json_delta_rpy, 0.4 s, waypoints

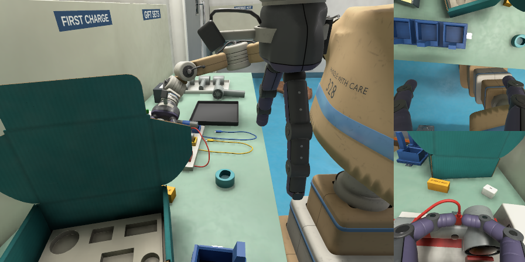R 562 -111 77, 17 89 -42, 99 -13 11, 7, tips 0 -13 129, 0 11 130. L 319 240 272, 0 0 -100, 0 -100 0, 126, tips 0 75 146, 0 -74 147. Base. Camera 397 482 419, 6 -88 -47, -100 -4 -5

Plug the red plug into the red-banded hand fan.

{"right": {"position": {"x": -5.8, "y": -16.8, "z": 11.4}, "rotation": {"roll": -5.1, "pitch": -3.3, "yaw": 4.2}, "grip": 0.19, "thumb": {"thumb_x": 0.0, "thumb_y": -7.3, "thumb_z": 1.5}, "index": {"index_x": 0.0, "index_y": 8.7, "index_z": 1.1}}, "left": {"position": {"x": -0.5, "y": -0.3, "z": 0.5}, "rotation": {"roll": 0.0, "pitch": -0.1, "yaw": 0.0}}, "base": {"forward": 0.2, "left": 0.1, "turn_left": 0.0}}
